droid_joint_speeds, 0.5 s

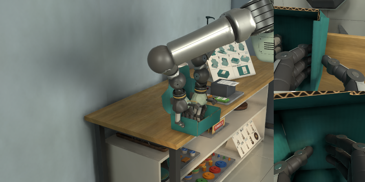R joints 77 10 -119 91 -58 -16 83, 432 -23 770, 4 0 -100, 3 100 0, 22, tips 0 -21 144, 23 20 145, 0 19 146, -23 19 145. L joints 63 40 -95 103 -59 -17 54, 431 119 798, -1 -24 -97, 2 97 -24, 4, tips 0 12 143, 23 -10 145, 0 -11 145, -23 -11 145. Torso joints 807. Base. Camera -365 1400 1473, 61 -73 -32, -77 -63 -4

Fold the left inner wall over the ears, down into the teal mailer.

[0.00, 0.00, 0.00, 0.00, 0.00, 0.00, 0.00, 0.84, 0.000, 0.000, 0.000, 0.000, 0.000, 0.000, 0.000, 0.000, 0.000, 0.000, 0.000, 0.000, 0.10, -0.22, -0.09, -0.07, -0.26, -0.12, 0.27, 1.00, 0.000, 0.000, 0.000, 0.000, 0.000, 0.000, 0.000, 0.000, 0.000, 0.000, 0.000, 0.000, 0.000, 0.000, 0.000, 0.000]
